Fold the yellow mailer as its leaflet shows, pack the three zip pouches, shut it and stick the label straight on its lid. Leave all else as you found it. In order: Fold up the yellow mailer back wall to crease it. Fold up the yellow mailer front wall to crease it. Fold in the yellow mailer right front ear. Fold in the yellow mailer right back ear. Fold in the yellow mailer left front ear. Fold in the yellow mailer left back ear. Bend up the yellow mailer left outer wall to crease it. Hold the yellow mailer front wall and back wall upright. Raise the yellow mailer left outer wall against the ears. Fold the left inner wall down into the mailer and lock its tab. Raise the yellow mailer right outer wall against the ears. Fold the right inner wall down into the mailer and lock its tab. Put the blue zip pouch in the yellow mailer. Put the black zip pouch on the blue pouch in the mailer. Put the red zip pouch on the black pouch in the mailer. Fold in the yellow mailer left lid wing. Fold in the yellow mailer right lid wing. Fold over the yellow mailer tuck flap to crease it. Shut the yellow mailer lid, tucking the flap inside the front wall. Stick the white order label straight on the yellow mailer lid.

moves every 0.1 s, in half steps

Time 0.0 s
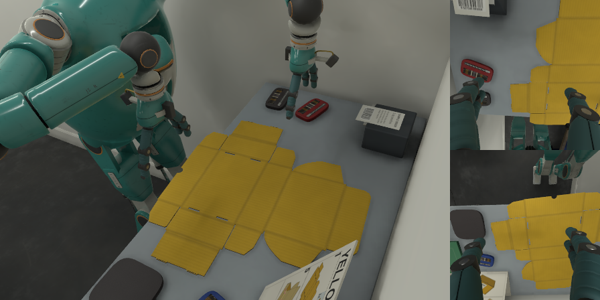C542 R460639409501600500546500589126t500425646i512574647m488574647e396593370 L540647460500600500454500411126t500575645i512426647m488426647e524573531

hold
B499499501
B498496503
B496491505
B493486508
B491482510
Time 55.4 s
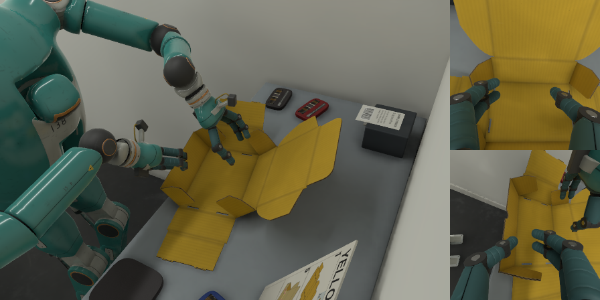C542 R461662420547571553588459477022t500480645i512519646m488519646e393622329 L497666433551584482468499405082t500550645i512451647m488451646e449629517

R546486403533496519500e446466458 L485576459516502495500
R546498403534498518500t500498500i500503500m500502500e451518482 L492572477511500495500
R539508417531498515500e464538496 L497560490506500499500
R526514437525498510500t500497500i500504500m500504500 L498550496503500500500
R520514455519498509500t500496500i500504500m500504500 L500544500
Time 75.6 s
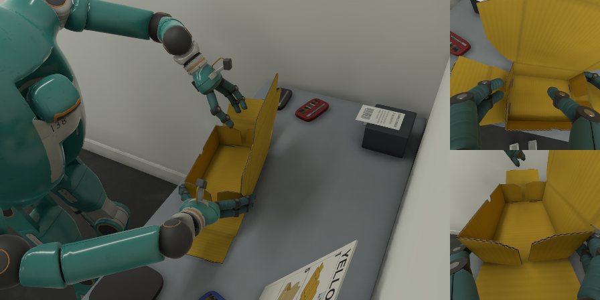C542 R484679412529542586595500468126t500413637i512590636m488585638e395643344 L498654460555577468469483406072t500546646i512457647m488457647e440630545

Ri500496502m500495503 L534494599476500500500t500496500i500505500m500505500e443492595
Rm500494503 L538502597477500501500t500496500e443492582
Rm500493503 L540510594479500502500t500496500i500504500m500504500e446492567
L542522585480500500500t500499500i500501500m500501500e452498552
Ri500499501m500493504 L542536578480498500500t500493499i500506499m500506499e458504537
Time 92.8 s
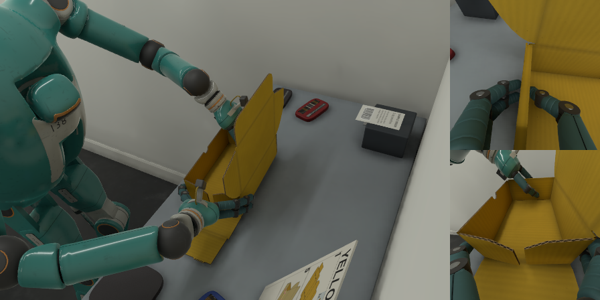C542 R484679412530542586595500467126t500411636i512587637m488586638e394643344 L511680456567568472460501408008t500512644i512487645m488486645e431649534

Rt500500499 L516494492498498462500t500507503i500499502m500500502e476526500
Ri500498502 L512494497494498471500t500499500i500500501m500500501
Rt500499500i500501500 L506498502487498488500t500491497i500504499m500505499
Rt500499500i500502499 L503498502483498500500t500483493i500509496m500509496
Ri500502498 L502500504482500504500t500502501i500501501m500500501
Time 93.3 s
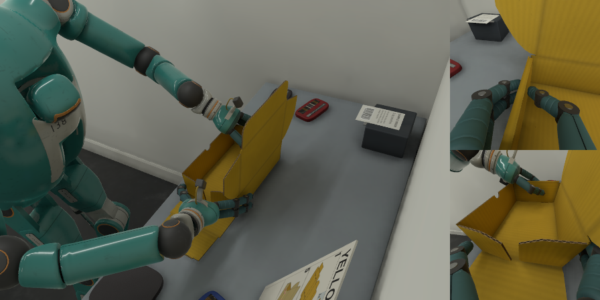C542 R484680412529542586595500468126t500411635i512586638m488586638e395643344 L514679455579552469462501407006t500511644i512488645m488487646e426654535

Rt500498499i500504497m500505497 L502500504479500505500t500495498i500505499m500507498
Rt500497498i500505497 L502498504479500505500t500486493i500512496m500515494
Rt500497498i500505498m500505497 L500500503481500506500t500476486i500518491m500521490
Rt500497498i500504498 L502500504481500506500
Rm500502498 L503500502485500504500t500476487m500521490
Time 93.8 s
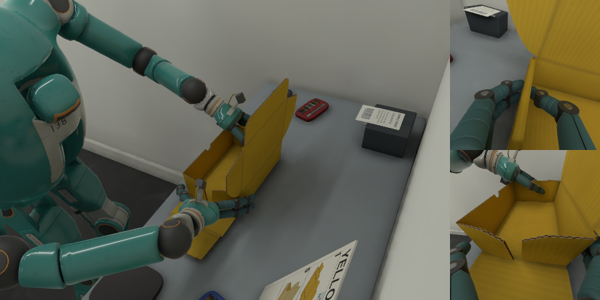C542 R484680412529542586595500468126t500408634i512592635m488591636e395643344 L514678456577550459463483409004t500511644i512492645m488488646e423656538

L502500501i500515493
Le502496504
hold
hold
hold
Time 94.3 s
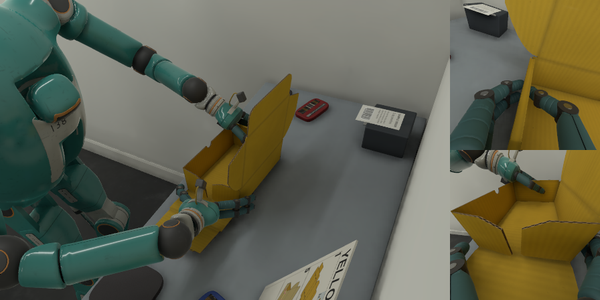C542 R484680412529542586595500468126t500406633i512593634m488592635e395643344 L514678456576549458463480409004t500510644i512491645m488488646e423655539

L500502497511500495500
L501502496524500490500
L501502491529500487500
L501504491527498487500t500478488i500515493m500520491
L499504494518500493500t500481490i500514494m500518492
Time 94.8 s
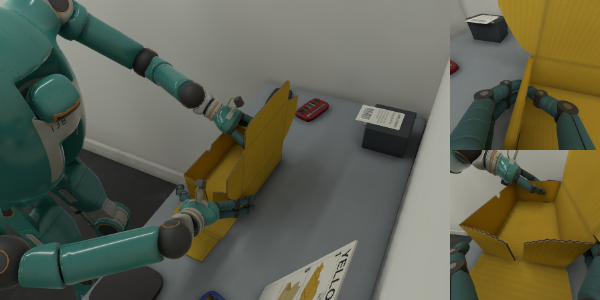C542 R484680412529542586595500468126t500406633i512593634m488592635e395643344 L515679455581550468462501407004t500510644i512490646m488488646e425655534

Lt500486493i500511495m500513494
Lt500495498i500504498m500504498
Lt500501500i500500499m500499500
Lt500502500i500499500m500499500
Lt500501500i500501500
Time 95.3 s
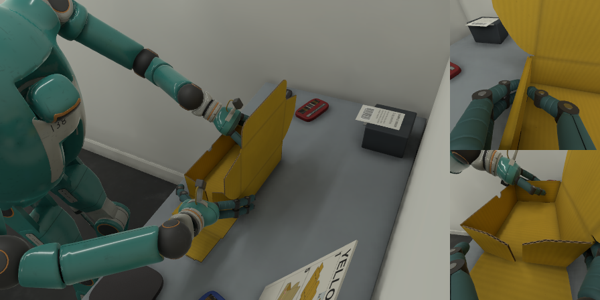C542 R484680412529542586595500468126t500406633i512593634m488592635e395643344 L515679454581550469462504408008t500511644i512488646m488486646e425655534

Lt500501500i500500499m500499500
Lt500502500i500499500m500498500
hold
Lt500502500i500499500
Lt500501500m500499500
Lm500499499
Lt500499500
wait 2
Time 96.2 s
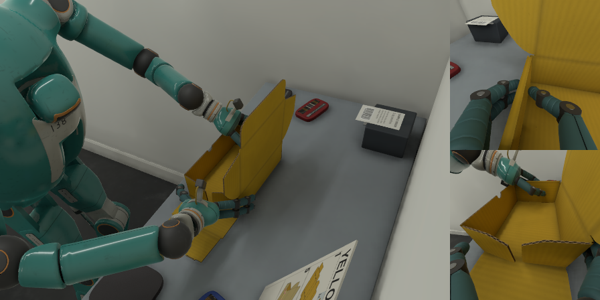C542 R484680412529542586595500468126t500406633i512593634m488592635e395643344 L515679454581550469462504408012t500513644i512486646m488484645e425655534

L500494500t500504500i500496500m500496500
L504490498498502499500t500506501i500495501m500494501
L520492490500514500500t500507501i500495501m500496501e523476509
L535500483500526500500m500499501e537460514
L532510486500524500500i500498500e529466511
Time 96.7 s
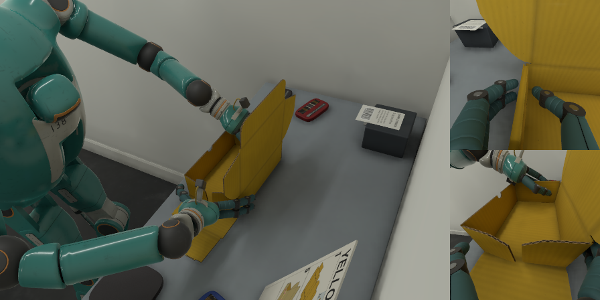C542 R484680412529542586595500468126t500406633i512593634m488592635e395643344 L519678452576550459451504413023t500520645i512481647m488479646e430651535

L518520493500514500500e515484503
L507528498500506500500
L503538502
L503538502
L502534504
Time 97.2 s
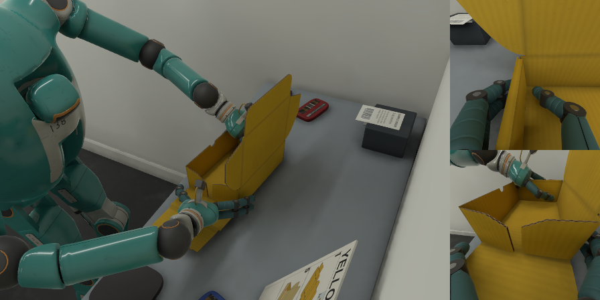C542 R483680412529542586595500468126t500406633i512593634m488592635e395643344 L521682451574552457448504415024t500520645i512480646m488480646e432648535

hold
hold
L503518502
L502522504
L502526504
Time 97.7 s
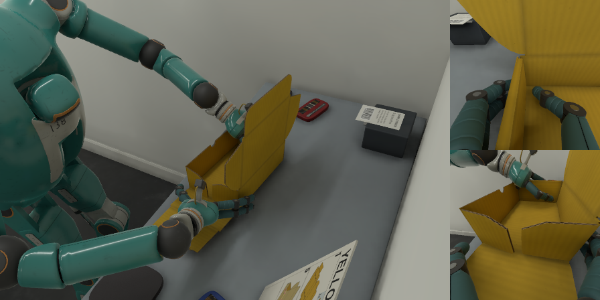C542 R483680412529542586595500468126t500406633i512593634m488592635e395643344 L520682451574553457448504415024t500520645i512480646m488480646e432648535

L502528504
hold
hold
L503526502
hold
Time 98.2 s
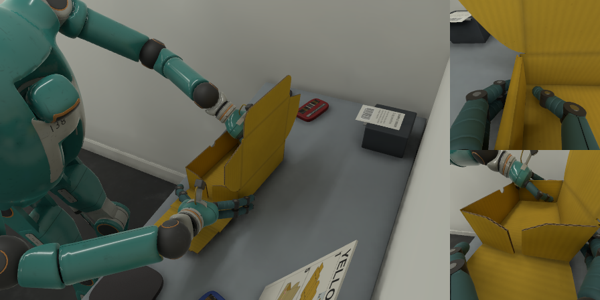C542 R483680412529542586595500468126t500406633i512593634m488592635e395643344 L520683451573554458447505415024t500520645i512480646m488480646e433648535

hold
L505526504
L504530505
L504532505
L504534505
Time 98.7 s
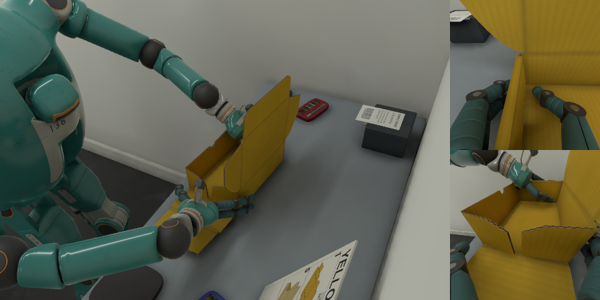C542 R483680412529542586595500468126t500406633i512593634m488592635e395643344 L520683451573554458447505415024t500521645i512480646m488480646e433648534

hold
hold
hold
L504528505
L504532505
L504534505
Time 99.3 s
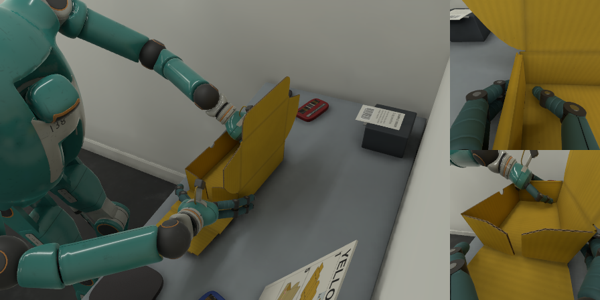C542 R483679412529542586595500468126t500406633i512593634m488592635e395643344 L520684450573555458447505415024t500520645i512480646m488480646e433648534

hold
hold
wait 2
L505514506t500502500i500499500m500499500
L504492508t500503500i500497500m500497500
L504462505e489502519
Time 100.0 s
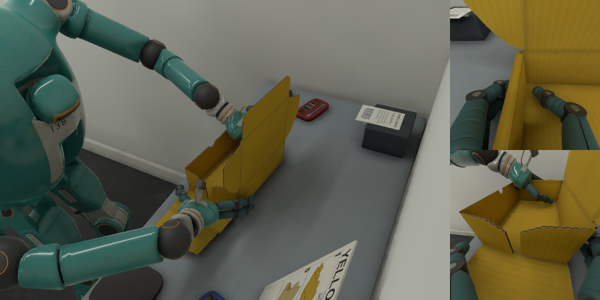C542 R484680412529542586595500468126t500406633i512593634m488592635e395643344 L520684451572555459448505415026t500522645i512479646m488479647e433648534

L502430501t500504500i500496500m500496500e502484521
L498410499e513470519
L498414499497502498500e517466517
L500444500
hold
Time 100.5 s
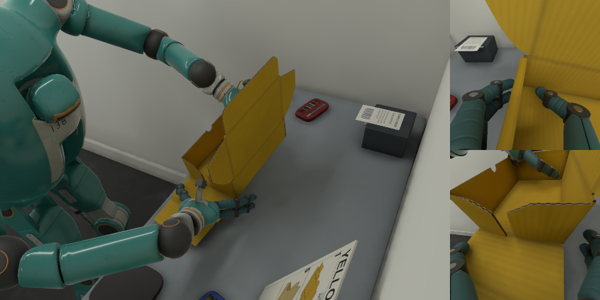C542 R484679412529542586595500468126t500406633i512593634m488592635e395643344 L521664451575550456447504415034t500526645i512476647m488475647e436642539

hold
L498502499
R498500496t500503503i500496503m500497502 L498506499
R493486482t500504503 L500524500
R489472467t500511506i500491505m500491505 L500544500
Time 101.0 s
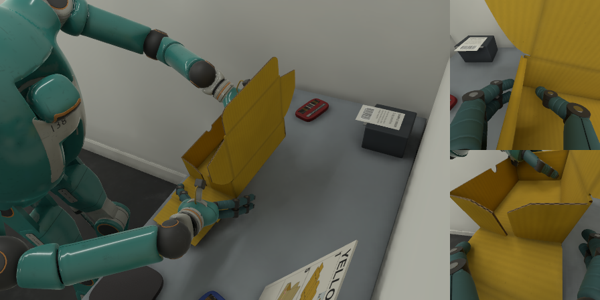C542 R483678410529542586595500468126t500408635i512591636m488590636e394642342 L521665451575550456447504415034t500526645i512476647m488475647e436642539

R485464459497504500500t500520509i500484507m500484508 L500552500
R484464461496504502500t500504503i500496503m500498502 L499550502
R482468470496506502500t500498500m500501501 L499542502
R481474479494506501500t500494498i500500502m500500502 L500536500
R479482487493508502500t500500501i500499502m500499502e476472468 L498530499e495508496
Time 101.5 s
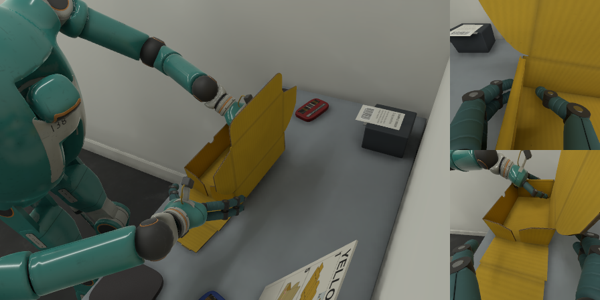C542 R479669401533546583593499464126t500416640i512584640m488585640e388636333 L521677451575550456447504415034t500526645i512476647m488475647e432648536

R476486495493508502500t500507505i500493505m500493505 L498528499
R472488502493506502500t500504503i500495503m500495503 L502526501
R469490505493506502500t500508504i500494503m500493503 L499526502
R468488506493508502500t500504502i500494503m500493503
R469488509493508502500t500507502i500491502m500490502 L498506499
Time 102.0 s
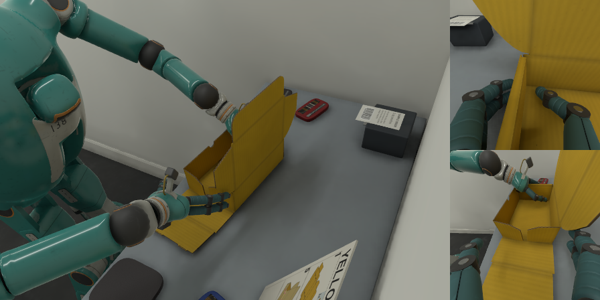C542 R472665401538552577590498457126t500423644i512577645m488576645e381629326 L521682451574550455447503415034t500526645i512476647m488475647e431649536

R470488510493506500500t500508502i500501500m500491502
R469486512493506500500t500501500i500497501m500500501
R469486512493506502500t500508503i500492503m500496502
R471484513494506501500t500510504i500486505m500494503
R469486515493504500500t500519505i500481505m500485504
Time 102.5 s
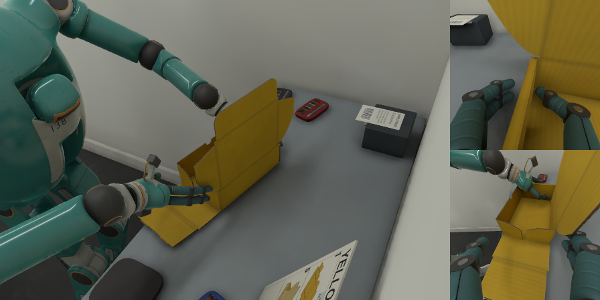C542 R464661404542556571587496451119t500432648i512570648m488568648e377621321 L520683451574551456447504415034t500526645i512476647m488475647e431649535

R469486515493504500500t500516503i500484504m500487503
R471484516494504501500t500513502i500487503m500490502
R469484515494504501500t500506501i500492502 L503504502
R468484516494504501500t500504500i500492501 Lt500499500
R471486516496504499500t500502500i500493501 Lt500498500
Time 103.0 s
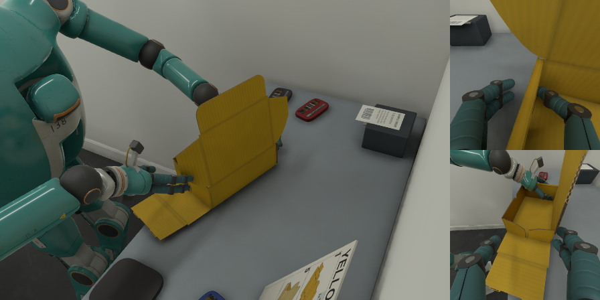C542 R456657408545561565585493448091t500450651i512560651m488555651e374615319 L520682451573550454446503416036t500528645i512476647m488475647e431649536

R482492511t500500499i500488500m500492499
Rt500502498i500489499m500495498 Lt500497500
Rt500497497i500494498m500500497
Rt500495497i500498498m500505498 Lt500497500
Rt500494497i500498498m500504498 Lt500497500
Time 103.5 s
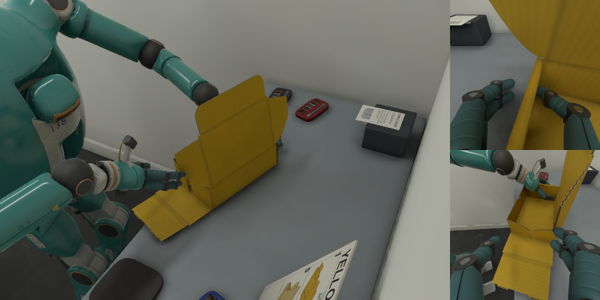C542 R453656409546561564584492447088t500449648i512556649m488552649e373615318 L520682451573550455446504416035t500527646i512476647m488475647e431649536

Rt500498498i500495499m500501499 Lt500497500
Rt500501498i500494499m500498498 Lt500497500
R498500496t500503499i500493500m500497499
R483498480498500503500t500503500i500493500m500497499
R466494465498500506500t500503500i500492500m500497500
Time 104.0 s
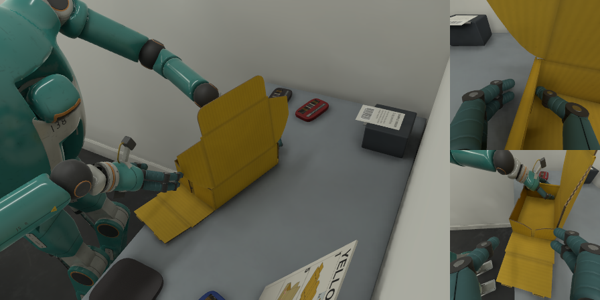C542 R452656407546562564584493447086t500449646i512553647m488550647e372613317 L520683451573551455446504416033t500525646i512476647m488475647e431649536

R466496468500500507500t500503500i500493500m500497500
R478498479499500509500t500504500i500495500m500496500e481468491 Lt500501500
R488500493499500509500t500499500i500499500m500498500 Lt500502500
R495502504497500508500t500501500i500497500m500497500
R499506514497500510500t500511499i500490499m500490499
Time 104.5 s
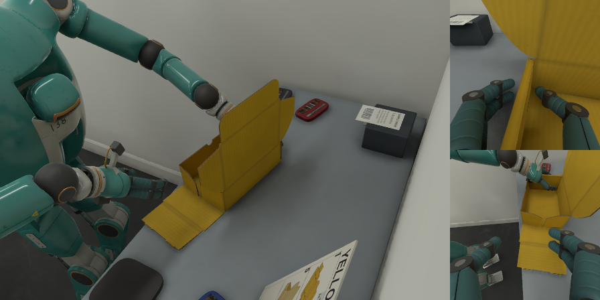C542 R446655403541566563585498447078t500451646i512546647m488547647e367607315 L521683451574551456447504415033t500525646i512476647m488475647e431649535

R505504521497502510500t500504500i500496500m500496500
R506504526496502509500i500496500m500495500
R504504528496502509500t500504500i500496500m500495500
R505504531497502508500t500504500i500495500m500495500
R506504536497504508500t500507499i500495500m500495500
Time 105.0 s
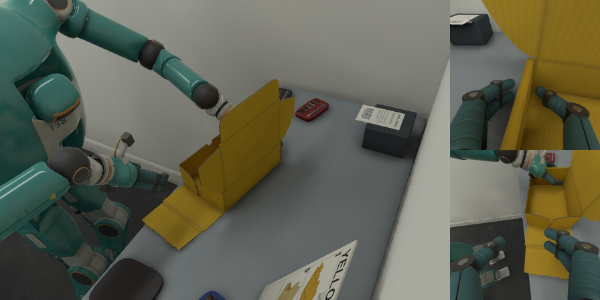C542 R447656410536571561584504445062t500459646i512538647m488538647e376611318 L521683451574551456447504415034t500526646i512476647m488475647e431649535

R511506553493506510500t500505500i500495500m500495500
R520510571489510512500t500508500i500495500m500495500
R533512584486512512500t500505500i500495500m500495500
R545512587485514511500t500505500i500495500m500495500
R557510584484516508500t500506500i500495500m500495500
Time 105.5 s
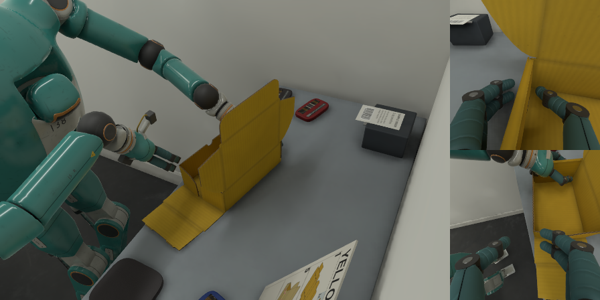C542 R452659426534579552579507439048t500467646i512532647m488532647e399621333 L521683451574551456447504415034t500526646i512476647m488475647e431649535

R565510580482518507500t500509500i500491500m500491500e604504601
R571508576481518506500t500505499i500496499m500496499
R568508570482516504500t500513496i500489497m500489497
R544502542489510502500t500504500i500495500m500495500
R515502513t500509498i500493499m500493499
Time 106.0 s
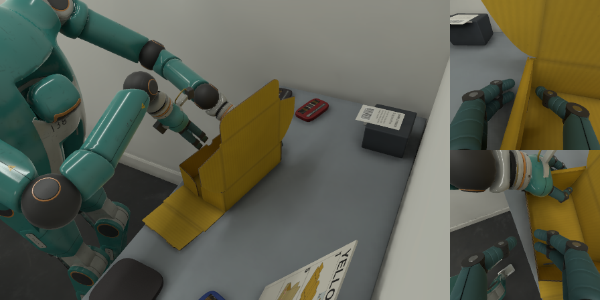C542 R470661447535588533568501427024t500480644i512521645m488521645e421620358 L521683451574551456447504415034t500526646i512476647m488475647e431649535

Rt500498502i500501502m500500502
Rt500506499i500496499m500496499
R503502500t500497501i500502501m500502501
R515512493500492500500t500498501i500500501m500501501
R527528490500484500500t500498501i500502501m500502501
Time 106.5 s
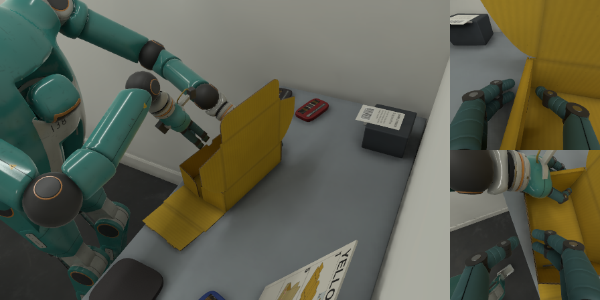C542 R471663446534588533569500428022t500481645i512520646m488520646e421620358 L521683451574551456447504415034t500526646i512476647m488475647e431649535

R528544498499484502500t500503500i500498500m500498500
R523554512499490502500t500502500i500497500
R521558523500496500500t500504499i500495499m500495499
R520556520t500499500i500498500m500498500
R512536511e503510517
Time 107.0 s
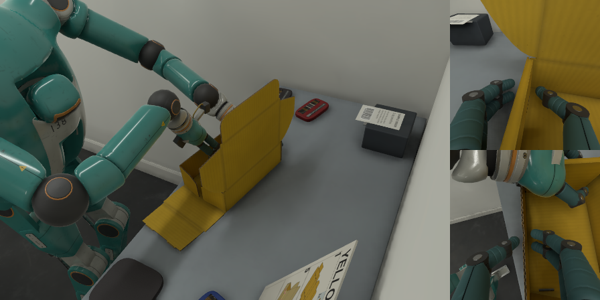C542 R477675449531588535575500434018t500483645i512517646m488517646e421626364 L521683451574551456447504415034t500526646i512476647m488475647e431649535

R504512505
hold
Rt500502501i500499500m500498500
Rt500503499i500497499m500497499
Rt500502500i500499500m500499500
Rt500504498i500496499m500496499
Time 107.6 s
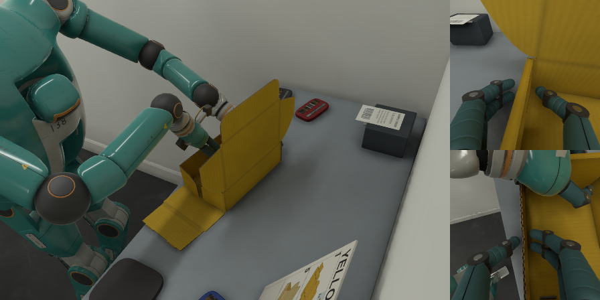C542 R478678450531588535575500434015t500484645i512516646m488515646e422626364 L521683451574551456447504415034t500526646i512476647m488475647e431649535

Rt500502501i500498501m500498501
Rt500504499i500496499m500496499
Rt500500501i500500501m500500501
hold
Rt500501501i500499501m500499501
Rt500503499i500497499m500497499
Rt500502501i500496500m500496500
Rt500504498i500496498m500496498
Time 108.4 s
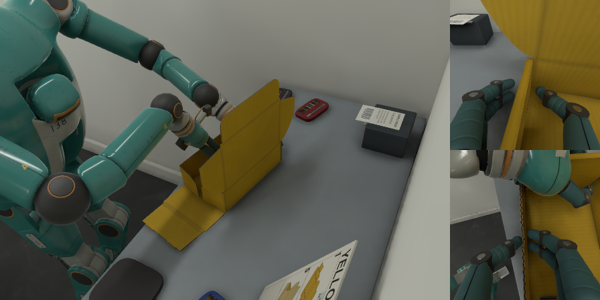C542 R478678450531588535575500434007t500488645i512511646m488511646e422626364 L521683451574551456447504415034t500526646i512476647m488475647e431649535

Rt500509496i500492497m500492497
Rt500502499i500498499m500498499
Rt500508497i500494498m500494498
Rt500516492i500488495m500487494
Rt500523487i500482492m500481491
R500504500
R500508500
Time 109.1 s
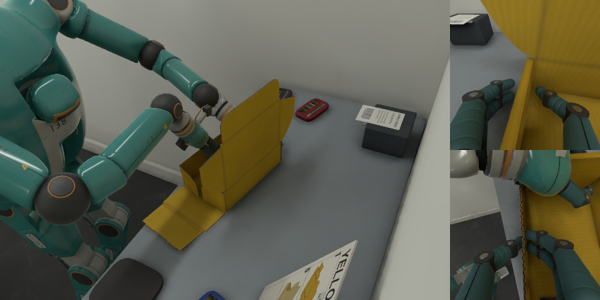C542 R478678450531588535575500434000t500492643i512506645m488507645e422626364 L521683451574551456447504415034t500526646i512476647m488475647e431649535

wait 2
L500500500
L500496500
L500492500
L500488500
L500486500
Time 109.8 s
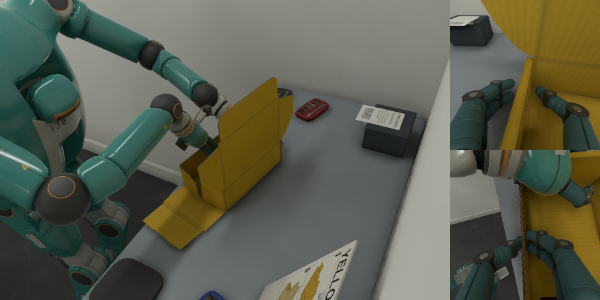C542 R478678450531588536575500434000t500493643i512506645m488507645e421626364 L521682451574550455447503415034t500526646i512476647m488475647e431649536

L502486501
L502488501
L502490501
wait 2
L501496498
hold
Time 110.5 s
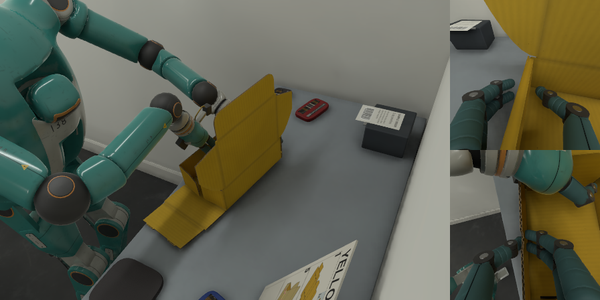C542 R478677450532588536575500434000t500493643i512506645m488507645e422626364 L521680451575548455447503415034t500526646i512476647m488475647e431650536

L500498500t500497500i500502500m500503500
R498516499 L500502500t500495498i500503499m500503499
R498518499 L500506500t500496500i500503500m500503500
L500508500t500495498i500503499m500503499
L500508500t500489497i500508498m500508498
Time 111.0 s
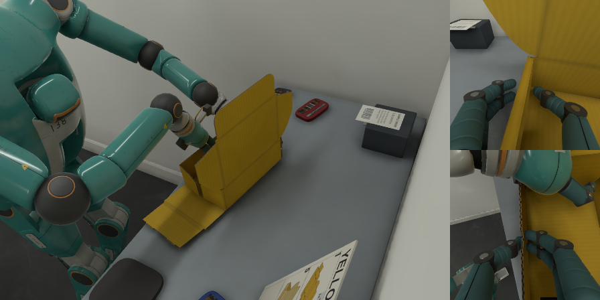C542 R478678450532588536575500434000t500493643i512506645m488507645e421626364 L521681451575548455447503415026t500521645i512478646m488478646e431650536

L498510499t500496500i500504500m500504500
L498508499i500503501m500503501
L498506499t500503501i500498501m500498501
Lt500492497i500506498m500506498
Lt500484494i500512496m500512496
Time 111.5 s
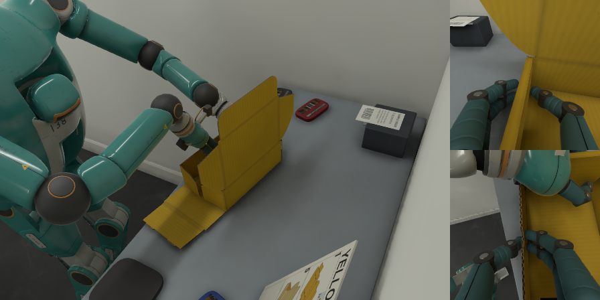C542 R479678450532588536575500434000t500493643i512506645m488507645e421626364 L521682451574550455447503416017t500517644i512483646m488482646e431650535

Lt500500501i500501500m500501500
Lt500495498i500503499m500503499
Lt500487494i500507498m500509497
Lt500483491i500512495m500512495
Lt500483492i500512496m500513496
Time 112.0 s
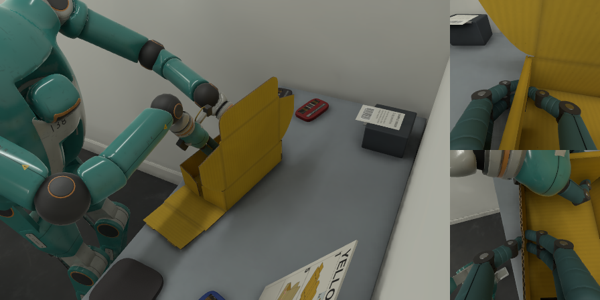C542 R478678450532588536575500434000t500493643i512506645m488507645e421626364 L521682451574551455446503416005t500511643i512490644m488489644e431649536

Li500510497m500512496
Lt500482491i500512496m500513495
Lt500480489i500513494m500515493
Lt500478489i500515494m500516493
Li500515493
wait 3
L502500501503498502500
L502500501505498506500
L501496498507498508500e517482497
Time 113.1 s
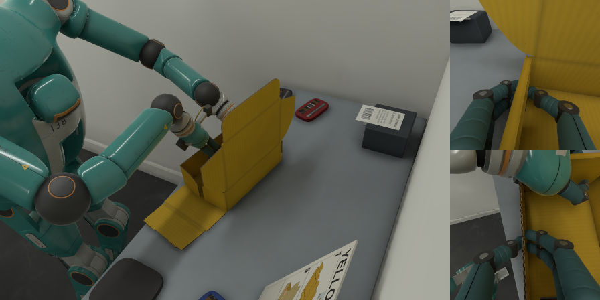C542 R479678450532588536575500434000t500493643i512506645m488507645e421626364 L520683451572553456446503416004t500510643i512490645m488489645e432648536

L501494498507498510500
R497512498 L501496498508498513500
L501498498511498515500
L501496498513498517500
L501496498514498518500
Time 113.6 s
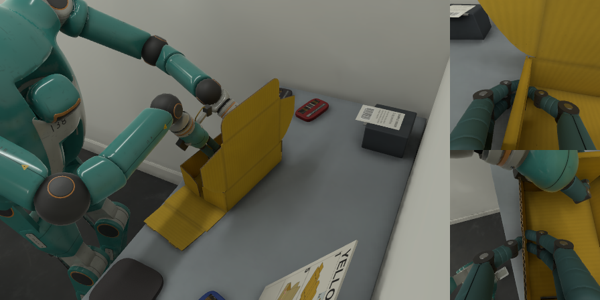C542 R478678450532588536575500434000t500493643i512506645m488507645e421626364 L520683451569559458447502415004t500510644i512490644m488489645e435645535

Lt500479488m500517492
hold
Ri500483491 L502500501
hold
hold
hold
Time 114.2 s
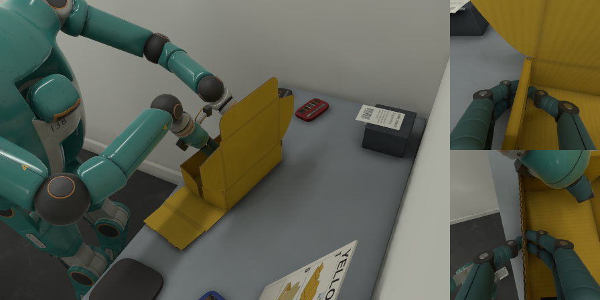C542 R478678450532588535575500434000t500493643i512506645m488507645e421626364 L521682451567564461447503415004t500511644i512490645m488489646e437643534

hold
hold
Lt500484492i500511496m500514493
Lt500487494i500509497m500512495
Lt500493497i500505498m500506497
Lt500499500i500501500m500501500
Lt500501500i500499500m500499500
Lt500501500i500498500m500498500
hold
Lt500500499
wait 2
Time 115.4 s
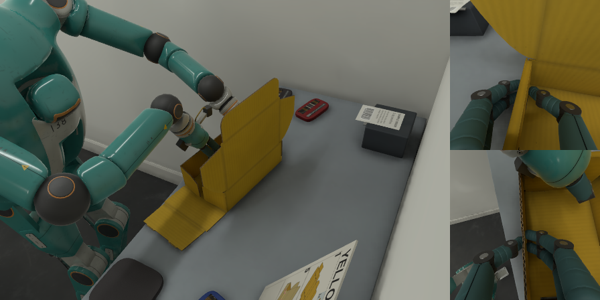C542 R478678450532588535575500434000t500493643i512506645m488507645e421626364 L521682451566564461447504415010t500514644i512488645m488487646e437643534

L495480504500500503500t500502499i500498500m500497500
L482440511502502507500
L477426518508506513500t500504500i500496500m500496500e525446530
L481448523513510522500t500504501i500495501m500496500
L488470523519512529500t500505502i500494502m500496501
